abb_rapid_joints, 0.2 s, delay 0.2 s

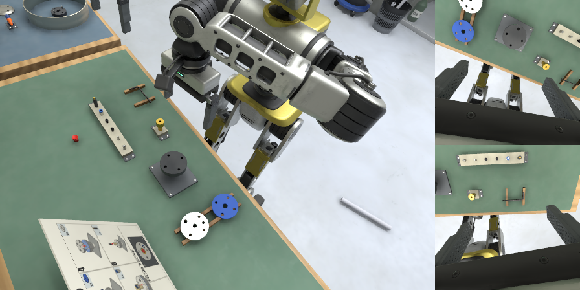R joints -16 129 39 104 -49 96 -145, 363 -294 342, 0 0 -100, 0 -100 0, 110. L joints 116 17 -87 89 -65 100 -105, 405 22 300, 0 0 -100, 0 -100 0, 110. Torso joints 430. Base. Camera 715 304 756, -50 -30 -81, -66 74 14
T_ROB_R: MoveAbsJ [-16.0,128.9,39.1,104.0,-49.3,96.0,-144.8], vmax, fine, tool0;
T_ROB_R: g_MoveTo 110.0;
T_ROB_L: MoveAbsJ [115.7,16.8,-87.2,88.7,-65.3,100.2,-105.2], vmax, fine, tool0;
T_ROB_L: g_MoveTo 110.0;
Set_torso [430.0];
Set_base [0.0,0.0,0.0];

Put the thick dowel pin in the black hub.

T_ROB_R: MoveAbsJ [-16.3,129.0,39.1,103.8,-49.4,95.9,-145.0], vmax, fine, tool0;
T_ROB_L: MoveAbsJ [115.6,16.7,-87.3,88.4,-65.4,100.2,-105.4], vmax, fine, tool0;
Set_base [14.1,0.0,-0.4];
